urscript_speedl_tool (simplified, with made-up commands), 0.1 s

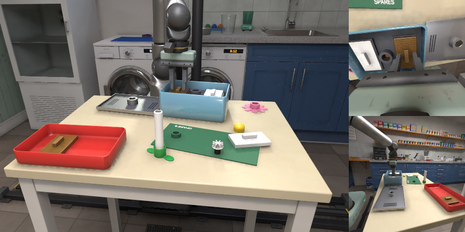R 11 269 845, 0 100 0, -96 0 27, 31. Camera 360, 0 41 91, 100 1 0

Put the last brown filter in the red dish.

speedl(in_tool([0.002, 0.000, 0.011, 0.00, 0.00, 0.00]), a=5)
rq_move(184)
